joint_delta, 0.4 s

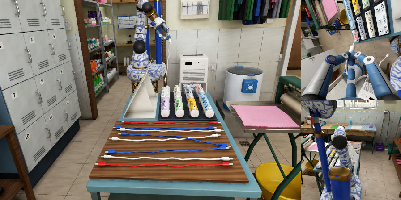R joints 3 -26 20 125 44 58 141, 327 242 1219, 27 57 -78, -70 -44 -56, 0, tips 0 -8 148, 5 3 147, -8 7 148. Torso joints 563. Base. Camera 1814 257 1345, -92 -10 -37, -9 100 -4

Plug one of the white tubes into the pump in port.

R500501501499500500501500t500508496i492495495m511492494 B500518500
